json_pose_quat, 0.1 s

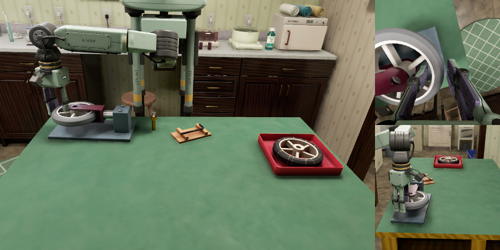R 609 -366 73, 0 0 -100, -38 -93 0, 38. Base. Camera 1481 -32 486, -87 11 -48, 10 99 4
{"arm": {"position": [0.609, -0.366, 0.073], "rotation": [0.000, -0.981, 0.192, 0.000], "gripper": 0.038}, "base": [0.000, 0.000, 0.000]}

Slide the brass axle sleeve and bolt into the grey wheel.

{"arm": {"position": [0.610, -0.366, 0.089]}}
